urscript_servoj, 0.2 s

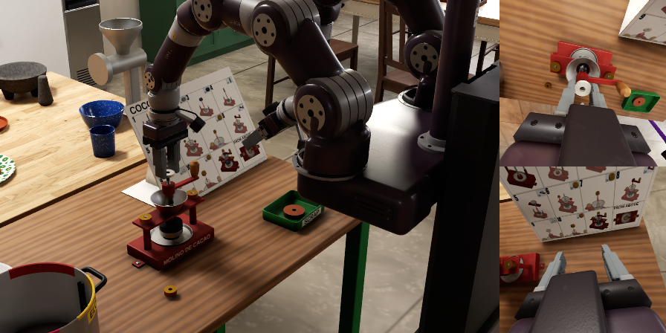R joints -3 31 56 90 0 -44 0, 509 -168 1046, 71 3 -70, 4 -100 0, 70. L joints -7 45 30 67 -1 38 7, 530 135 1069, 0 1 -100, 0 -100 -1, 30. Torso joints 943. Base. Camera -499 1088 1786, 57 -69 -45, -77 -64 0
servoj([-0.0503, 0.5491, 0.9821, 1.5744, 0.0067, -0.7613, 0.0060]) # right
rq_move(65) # right
servoj([-0.1177, 0.7912, 0.5179, 1.1694, -0.0112, 0.6579, 0.1217]) # left
rq_move(174) # left
set_torso([0.943])
set_base([0.000, 0.000, 0.0000])

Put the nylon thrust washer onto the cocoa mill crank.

servoj([-0.1178, 0.8019, 0.5206, 1.1644, -0.0114, 0.6489, 0.1220]) # left
rq_move(205) # left
